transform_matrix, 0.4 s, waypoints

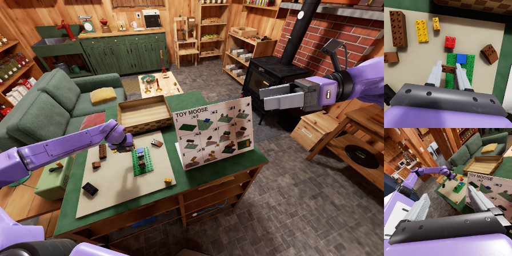R 490 -105 1314, -1 94 -33, 95 -10 -30, 94. L 497 431 938, 30 17 -94, 47 -88 -1, 31. Base. Camera 130 18 1522, 70 15 -70, 21 -98 0
right matrix: 0.314 0.949 -0.007 0.490 0.317 -0.098 0.943 -0.105 0.895 -0.298 -0.332 1.314; gripper: 0.094
left matrix: 0.830 0.467 0.304 0.497 0.435 -0.884 0.169 0.431 0.348 -0.008 -0.937 0.938; gripper: 0.031
base: 0.000 0.000 0.000

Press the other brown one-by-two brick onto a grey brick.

right matrix: 0.314 0.950 -0.007 0.490 0.317 -0.097 0.944 -0.105 0.895 -0.298 -0.331 1.314
left matrix: 0.776 0.559 0.290 0.510 0.524 -0.829 0.196 0.386 0.351 0.000 -0.937 0.919; gripper: 0.000
